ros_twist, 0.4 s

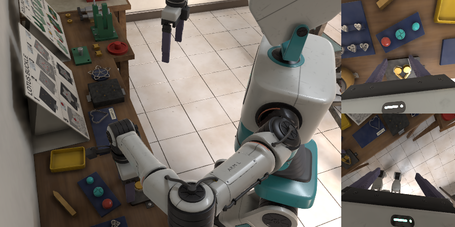R 429 -99 269, 0 0 -100, 0 -100 0, 128. L 419 333 26, 0 -1 -100, 66 -75 1, 77. Base. Camera 162 808 897, 19 -68 -71, -94 -32 6

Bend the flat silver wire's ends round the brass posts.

right_twist: {linear: {x: 0.000, y: 0.000, z: 0.000}, angular: {x: 0.00, y: 0.00, z: 0.00}}
right_gripper: {position: 0.128}
left_twist: {linear: {x: -0.071, y: 0.006, z: 0.001}, angular: {x: 0.02, y: -0.01, z: 0.70}}
left_gripper: {position: 0.077}
cmd_vel: {linear: {x: 0.000, y: 0.000}, angular: {z: 0.000}}
